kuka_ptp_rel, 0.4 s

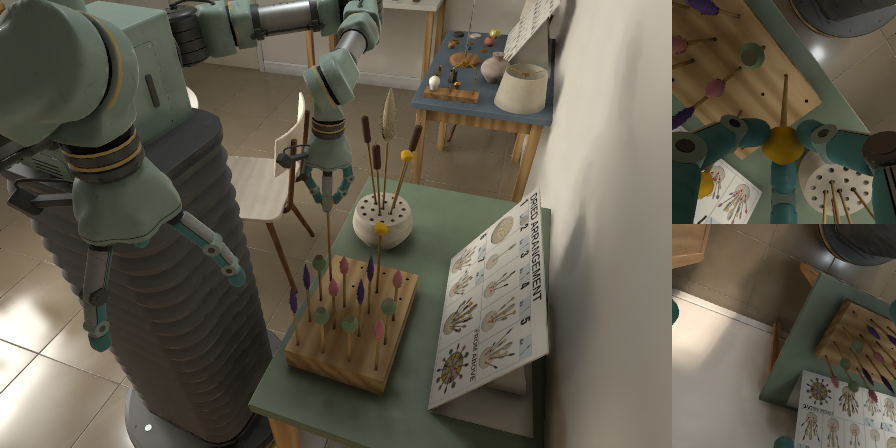R joints 118 53 -92 107 -115 130 100, 432 -282 498, 0 0 -100, 0 100 0, 142, tips 0 -82 147, 71 41 147, -71 41 147. L joints 97 39 -102 123 -115 91 -128, 403 139 294, -3 -8 -100, -100 5 3, 21, tips 0 18 146, 17 -10 146, -15 -9 146. Torso joints 481. Base. Camera 761 -485 862, -36 66 -66, 89 45 -4

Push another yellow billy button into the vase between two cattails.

R: PTP_REL {A1 0.00, A2 -0.07, A3 0.02, A4 0.01, A5 0.01, A6 0.02, A7 0.07}
L: PTP_REL {A1 5.23, A2 7.18, A3 0.31, A4 4.66, A5 1.12, A6 3.56, A7 -0.31}
L: GRIP(5.9)
